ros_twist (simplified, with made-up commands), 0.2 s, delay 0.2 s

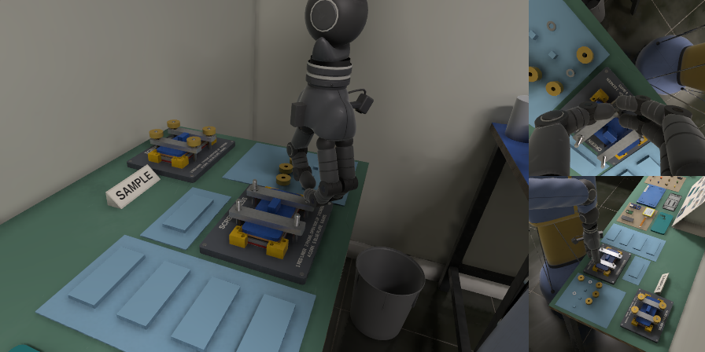R 477 34 861, -1 0 -100, -100 10 1, 4, tips 0 -16 159, 15 8 159, -15 14 160. Camera 114 341 1157, 75 -44 -50, -49 -87 4

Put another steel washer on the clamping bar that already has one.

twist: {linear: {x: 0.000, y: 0.000, z: 0.000}, angular: {x: 0.00, y: 0.00, z: 0.00}}
gripper: {position: 0.001}
thumb: {thumb_x: 0.000, thumb_y: -0.008, thumb_z: 0.005}
index: {index_x: 0.000, index_y: 0.000, index_z: 0.000}
middle: {middle_x: 0.000, middle_y: 0.016, middle_z: 0.008}
